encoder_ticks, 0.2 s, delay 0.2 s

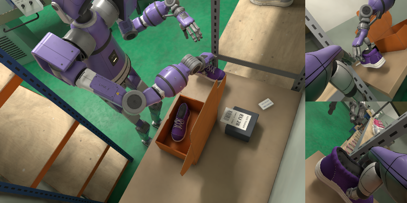R joints 69 3 -82 75 69 -44 -30, 428 205 106, 21 11 -97, -4 99 11, 45, tips 16 16 124, 21 76 125, 3 75 125, -13 72 122. L joints -13 9 52 119 87 -81 -64, 278 340 136, 45 -28 -85, -72 45 -53, 96, tips 15 12 123, 21 -106 124, 4 -106 125, -12 -107 122. Torso joints 536. Base. Camera 712 -428 1063, -41 32 -85, 85 48 -23
2834,2086,1116,2900,2834,1549,1710,45,16,16,124,21,76,125,3,75,125,-13,72,122,1901,2154,2635,3402,3038,1123,1323,96,15,12,123,21,-106,124,4,-106,125,-12,-107,122,536,0,0,2048

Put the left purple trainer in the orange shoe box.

2861,2203,1165,3180,2614,1415,2101,30,15,29,123,21,70,124,4,70,124,-13,70,121,1901,2154,2635,3402,3037,1123,1323,96,15,12,123,21,-106,124,4,-106,125,-12,-107,122,536,0,0,2048
